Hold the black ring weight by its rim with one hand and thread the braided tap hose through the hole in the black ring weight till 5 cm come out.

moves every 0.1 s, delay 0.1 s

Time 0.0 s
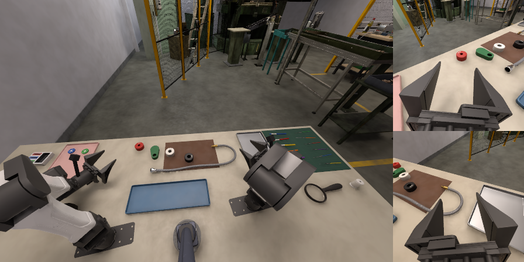C546 R562635357447538575578488561075 L397636341543525587584524451075

hold
L503496503502501507500
L507491508506504519500
L515485512510508534500
L524480516516512551500
L530478519520516563500
L534481520523519569500
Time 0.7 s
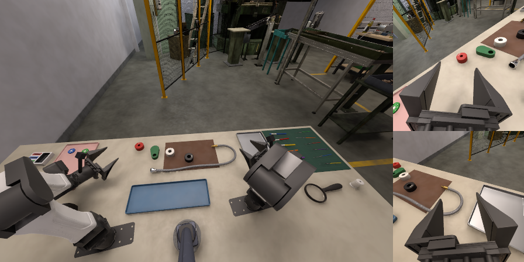C546 R562635357447538575578488561075 L404631344543529586567553449075

L537487518523521571500
L538491517523522570500
L539492515524523570500
L539491513525525569500
L539490511526527567500
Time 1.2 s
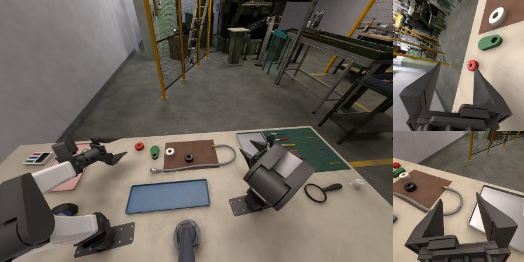C546 R562635357447538575578488561075 L420624350542535583497593462075

L540490510526528566500
L541496510524529564500
L541505510521531562500
L540509509520532561500
L537509507520532560500
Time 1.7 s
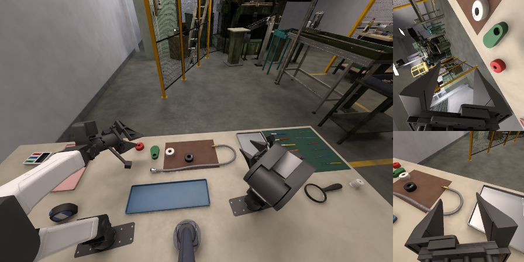C546 R562635357447538575578488561075 L439621354547541578432573502075

L536510506521533560500
L535510504521535560500
L534510504522536560500
L532510505522537560500
L530511505522538560500
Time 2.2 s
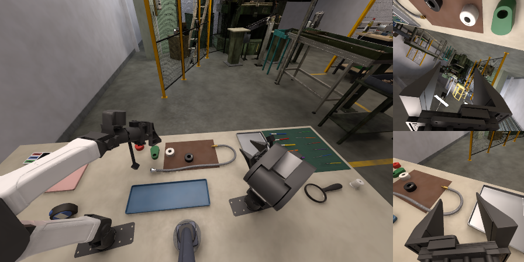C546 R562635357447538575578488561075 L456621355550551570414524544075

L528512505522538561500
L526513505521539561500
L525514505521540562500
L524515505520542562500
L523516505519543563500
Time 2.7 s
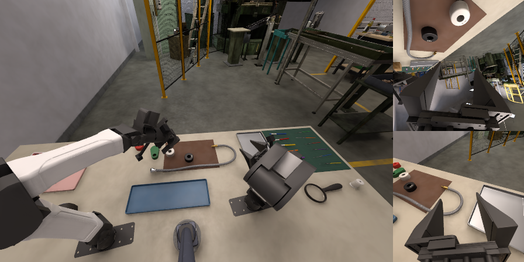C546 R562635357447538575578488561075 L472626355543566561453459578075

L523517505518544565500
L523518505517545566500
L521519505516545567500
L519521505514546568500
L516523505512546569500
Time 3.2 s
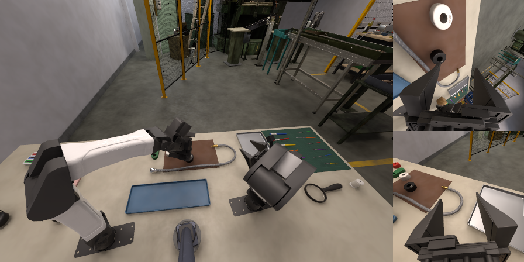C546 R562635357447538575578488561075 L483632356526578557521438575075

L515523506510547570500
L514523505507545567500
L513523504504541563500
L511521503502534553500
L508519502500524540500
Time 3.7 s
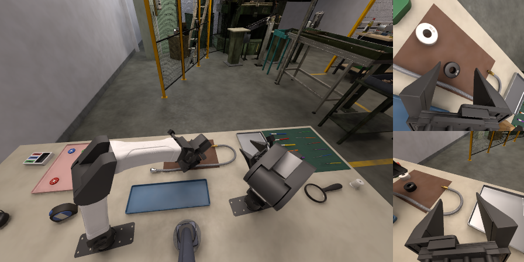C546 R562635357447538575578488561075 L490642356498582557585471544075

L505515501499516529500
L503511501499509519500
L503506501
hold
L502501500500503506500
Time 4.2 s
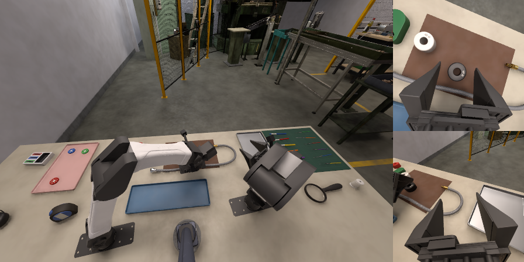C546 R562635357447538575578488561075 L492648356485581557595496530075

hold
hold
L504510499500503503500
L505523495499504500500
L505533494499505500500
L504540493498505500500
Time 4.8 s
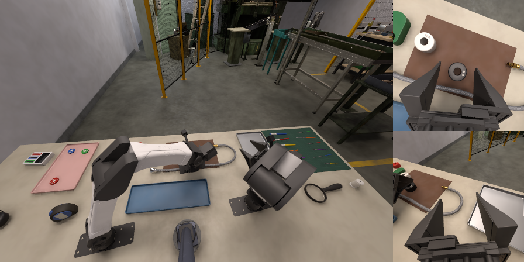C546 R562635357447538575578488561075 L492648356485581557596498529075

L503539493497505502500
L506533497
L507527498
L506523498498504501500
L504521497
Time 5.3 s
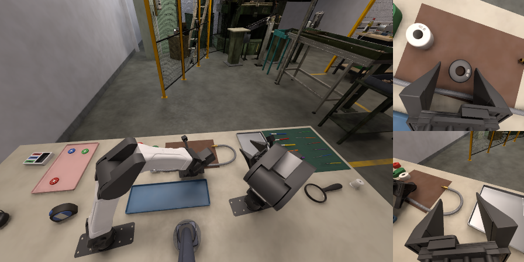C546 R562635357447538575578488561075 L491657355485581556596499527075

L502520496
L502520496
hold
hold
L502519496497503502460
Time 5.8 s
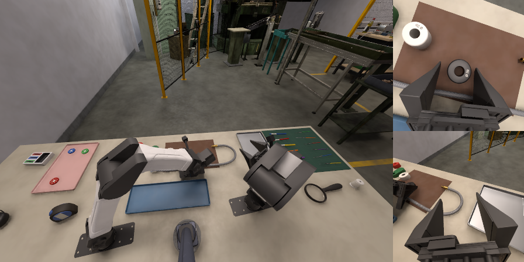C546 R562635357447538575578488561075 L492658355486581557596498526074

L502519496497503502460
L499520495497503503460
L498520495496502503460
R500499501501499498460 L499514496497502502490
R499495503505495489460 L501492503502501497490
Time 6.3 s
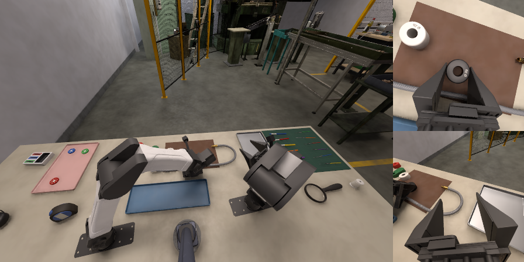C546 R562635357447538575578488561075 L493658355487580558597497526049

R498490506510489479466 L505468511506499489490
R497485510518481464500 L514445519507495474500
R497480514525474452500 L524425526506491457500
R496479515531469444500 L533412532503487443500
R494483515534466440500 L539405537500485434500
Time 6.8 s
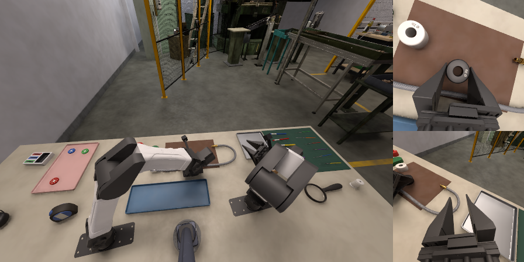C546 R560631359445541573566467568032 L493655356492582557596490528049

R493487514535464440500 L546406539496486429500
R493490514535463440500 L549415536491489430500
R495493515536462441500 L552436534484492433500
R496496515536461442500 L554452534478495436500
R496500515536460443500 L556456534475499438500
